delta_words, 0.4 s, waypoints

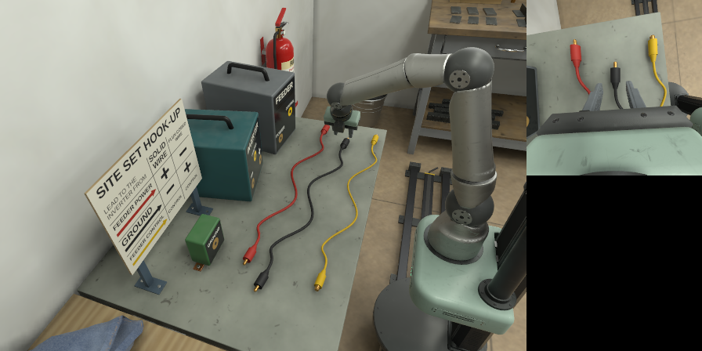R 229 774 1058, 18 90 40, 91 0 -41, 42. Base. Camera 857, -5 67 74, 100 7 0

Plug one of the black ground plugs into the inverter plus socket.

R right 13 down 65 away 24 tipaway 1 cw 5 tipright 1 B500500500
